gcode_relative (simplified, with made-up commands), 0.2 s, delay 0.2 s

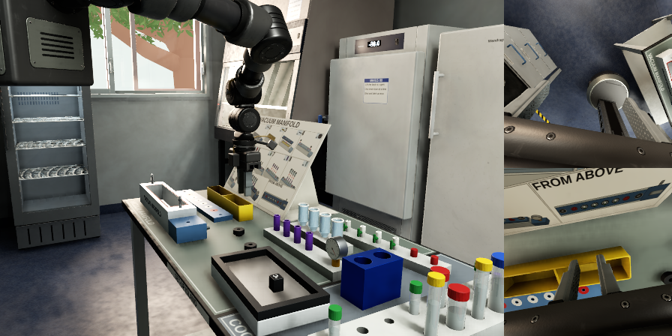R 569 -328 69, 0 0 -100, -69 -72 0, 26. L 503 384 452, 0 0 -100, 0 -100 0, 110. Base. Camera -502 -669 362, 94 28 -20, 29 -96 0

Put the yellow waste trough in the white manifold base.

T1 G91 G1 X7.3 Y22.0 Z6.7 A0.0 B0.0 C-0.9 S26.1
